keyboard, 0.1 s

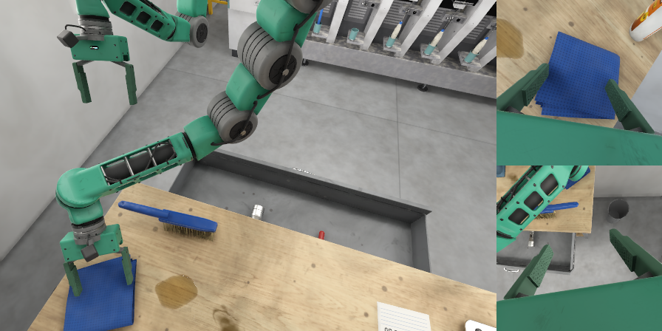R -330 432 480, -1 84 -54, -100 0 2, 104. L -329 674 96, 10 74 -67, -97 -8 -23, 104. Base. Camera 868, 3 83 55, 100 -3 0

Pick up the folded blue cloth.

L> a1 f3
